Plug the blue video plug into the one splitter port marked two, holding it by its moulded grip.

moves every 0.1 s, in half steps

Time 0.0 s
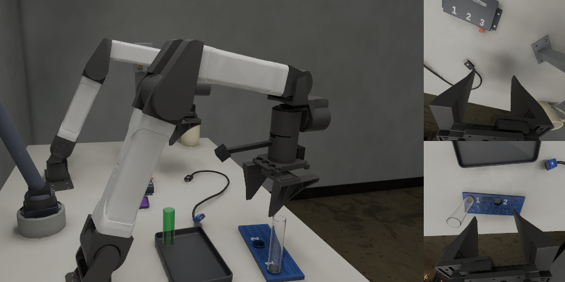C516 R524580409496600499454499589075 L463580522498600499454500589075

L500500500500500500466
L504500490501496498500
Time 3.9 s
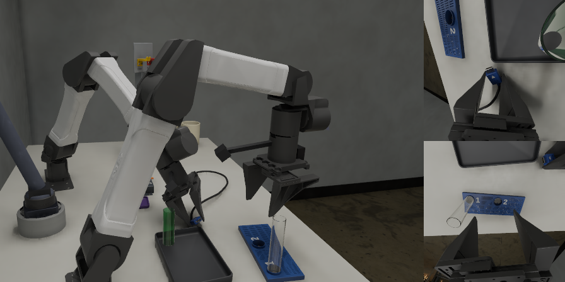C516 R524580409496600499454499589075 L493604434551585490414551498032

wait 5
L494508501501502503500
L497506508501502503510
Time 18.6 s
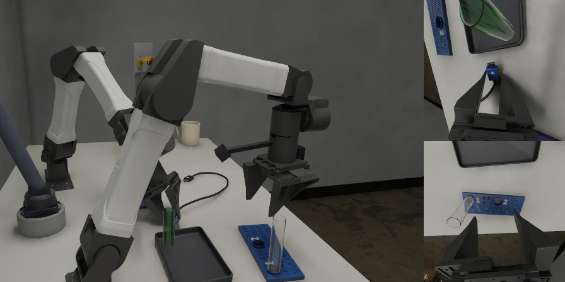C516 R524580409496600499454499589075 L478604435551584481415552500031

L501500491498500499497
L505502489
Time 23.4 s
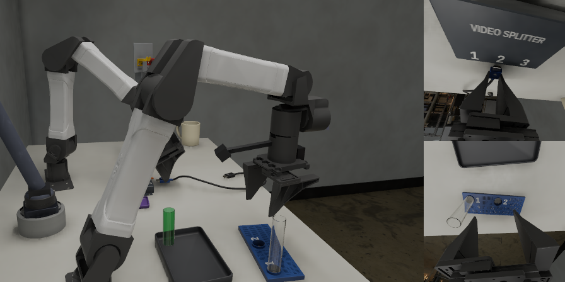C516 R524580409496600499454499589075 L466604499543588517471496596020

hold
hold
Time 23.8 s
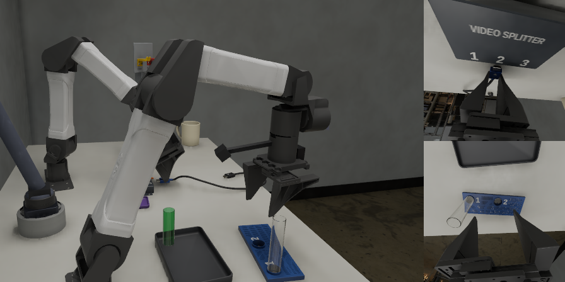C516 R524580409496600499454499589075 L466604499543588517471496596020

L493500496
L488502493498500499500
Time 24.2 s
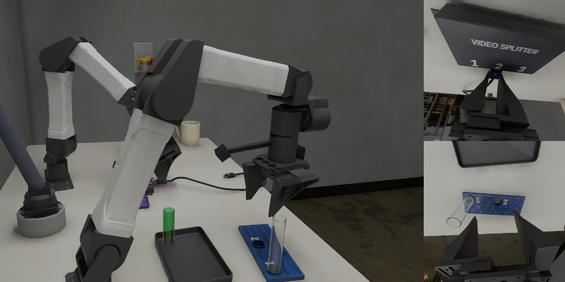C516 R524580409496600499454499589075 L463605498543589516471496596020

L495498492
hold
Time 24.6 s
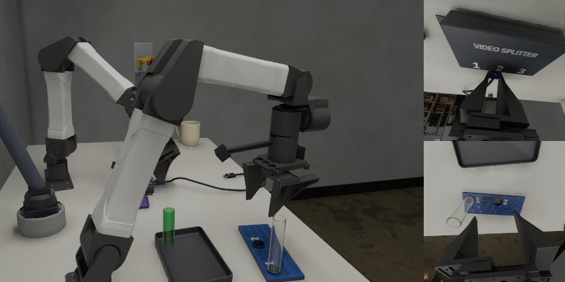C516 R524580409496600499454499589075 L463605497543589516472497596020

hold
L499496497
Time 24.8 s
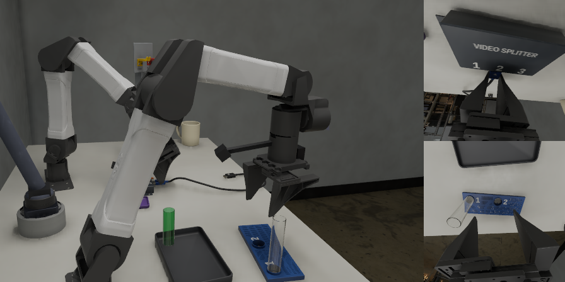C516 R524580409496600499454499589075 L463605497543589516472497596020

L497496498
L497496498500500496500
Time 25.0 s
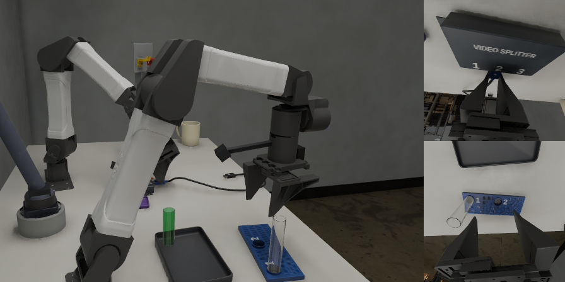C516 R524580409496600499454499589075 L462605497544589516472497596020

L495498497501500498500
L486504496500500504500
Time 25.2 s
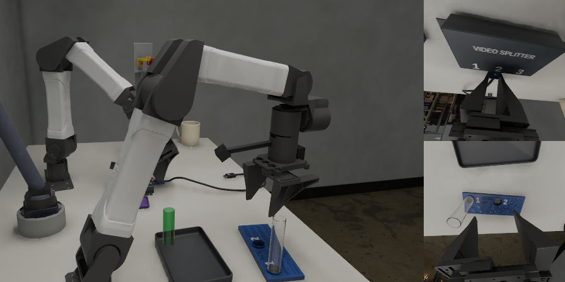C516 R524580409496600499454499589075 L462605497544588517471496596020

L470512495500502512500
L449520494498504522500
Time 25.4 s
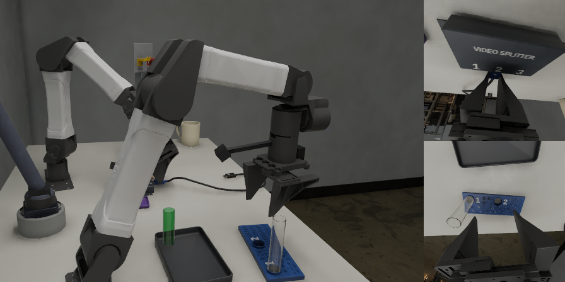C516 R524580409496600499454499589075 L462605497544588516472496596020

L426528494497504531500
L414530494497504536500
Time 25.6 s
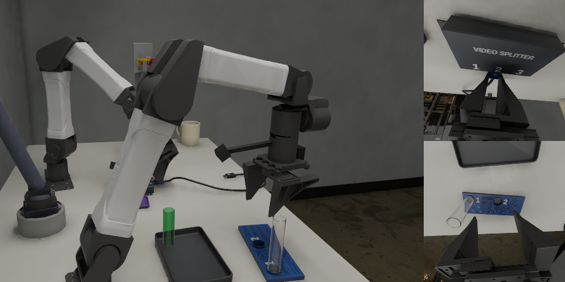C516 R524580409496600499454499589075 L461605497543589516472496596020

L408532492497504538500
L408532492
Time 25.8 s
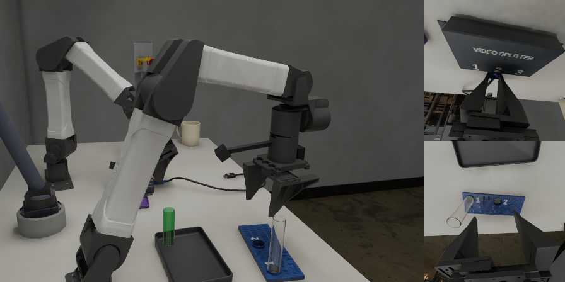C516 R524580409496600499454499589075 L461605497543589516472496596020

L408532492
L408532492496506540500
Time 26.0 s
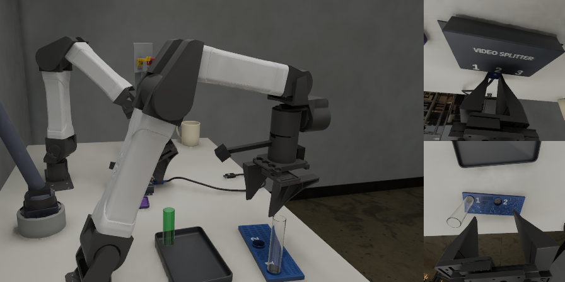C516 R524580409496600499454499589075 L461605497543589516472496596020

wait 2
L350540487495508561500
L295546485494510581500
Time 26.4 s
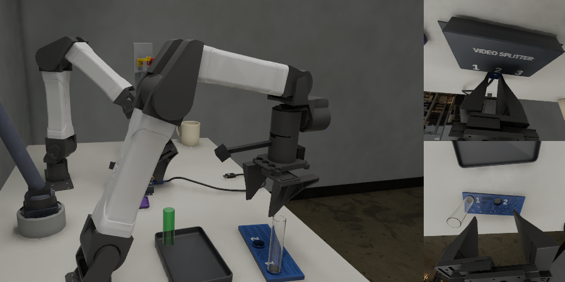C516 R524580409496600499454499589075 L460605497543589516472496596020

L253546484493510602500
L220544488492512618500
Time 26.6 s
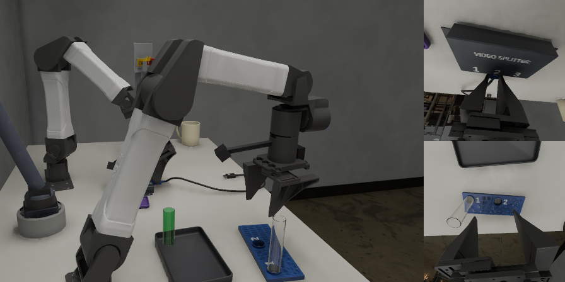C516 R524580409496600499454499589075 L458605497542590516472496596020

L183540486490512633500
L156534485489510646500
L153530486488510648500
L163530485488510644500
L206536483491510624500
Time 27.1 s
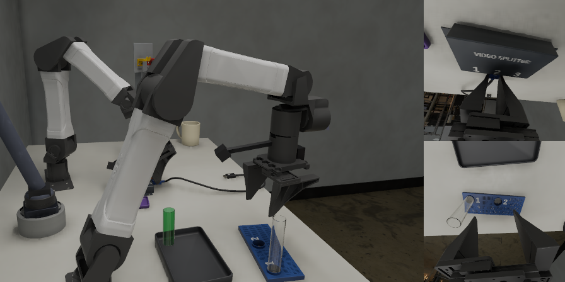C516 R524580409496600499454499589075 L458606497541590516472495596020

L260542484491510601500
L321538485493508576500
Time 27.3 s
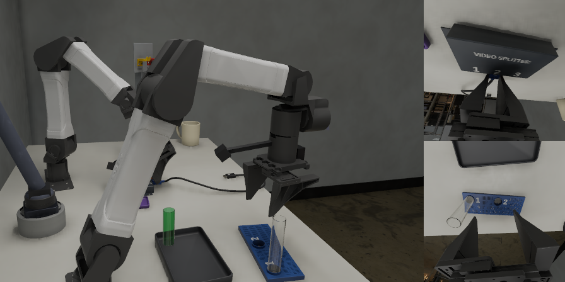C516 R524580409496600499454499589075 L459605497542589517471496596020

L380534488495506549500
L440516493497504524500
L497498498500502500500
L528484501500498486500
L548472502502498475500
L551470501502498475500
L553472502500498474500
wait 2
L527484498500500486500
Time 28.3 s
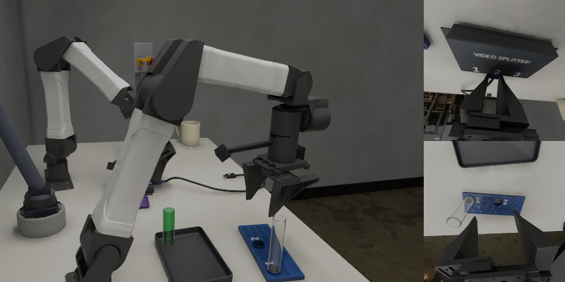C516 R524580409496600499454499589075 L460605497544588517470496595020

L505496496499502497512
L501498498499502497500
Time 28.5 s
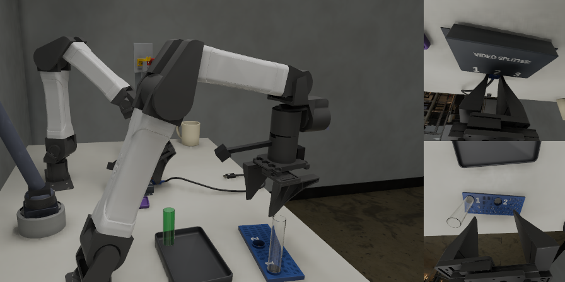C516 R524580409496600499454499589075 L460605497543588517471496596032

hold
L504498500499500497500
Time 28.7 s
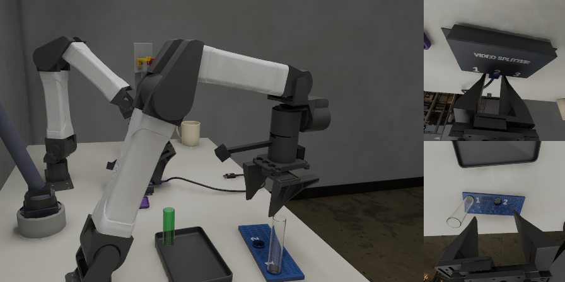C516 R524580409496600499454499589075 L460605497544588517471496595032

L502498501
L504486498
L506472499
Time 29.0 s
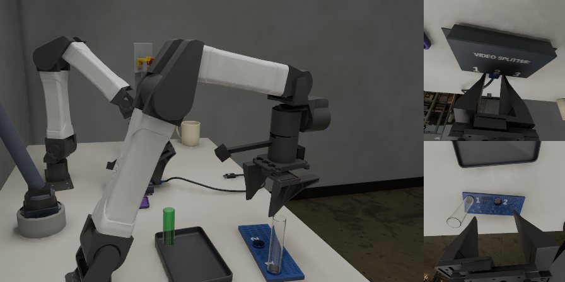C516 R524580409496600499454499589075 L460604497544588517471496596032

L510450499
L514432500499502497528
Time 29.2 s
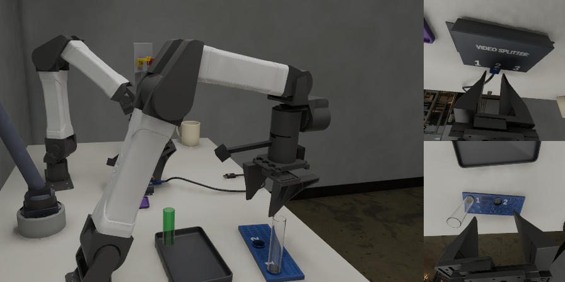C516 R524580409496600499454499589075 L460600497544588517471496596032

L520426503
L521434504
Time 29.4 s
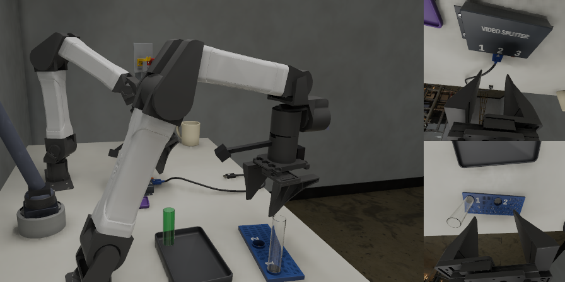C516 R524580409496600499454499589075 L462593497545588516471497596060

L518452504500500500500
L511470505
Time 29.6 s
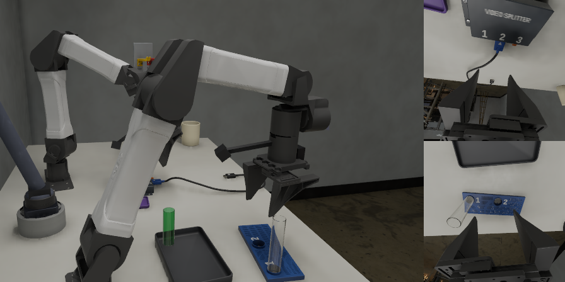C516 R524580409496600499454499589075 L464588498545588516471497596060

L505486503
hold
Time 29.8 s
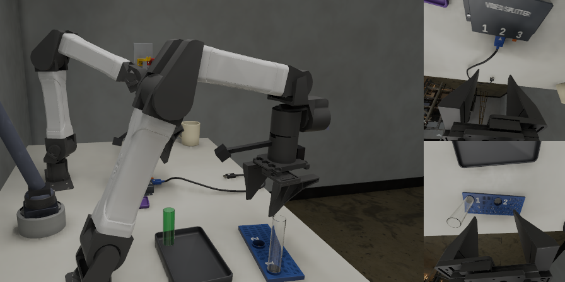C516 R524580409496600499454499589075 L465586498545588517471497596060

hold
hold
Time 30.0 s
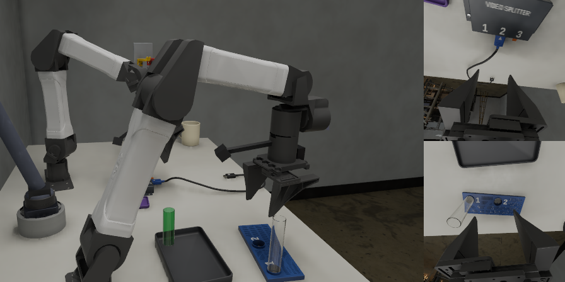C516 R524580409496600499454499589075 L465586498545588517471497596060

hold
hold
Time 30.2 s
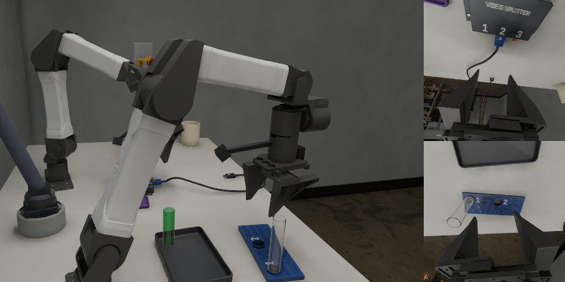C516 R524580409496600499454499589075 L465586498545588517471497596060

hold
hold
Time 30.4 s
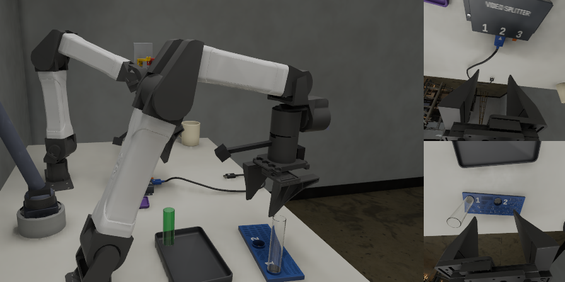C516 R524580409496600499454499589075 L465586498545588517471497596060

hold
hold
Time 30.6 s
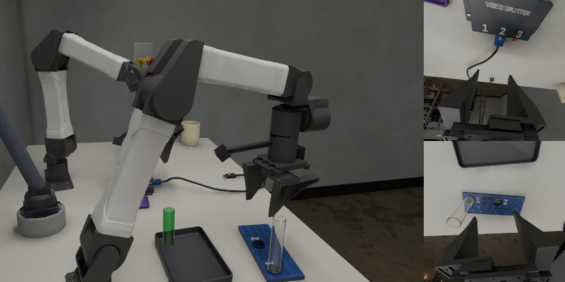C516 R524580409496600499454499589075 L465586498545588517471497596060

done
